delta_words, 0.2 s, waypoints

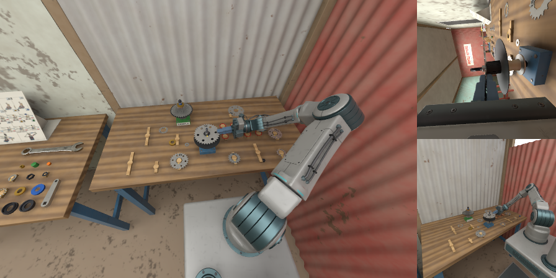R 57 591 504, -98 8 -17, 8 100 2, 2. Base. Head -7 52. Camera 731, 0 79 61, 100 0 0

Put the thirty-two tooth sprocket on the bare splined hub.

R right 5 down 2 away 3 tipleft 1 close 2 B500500500
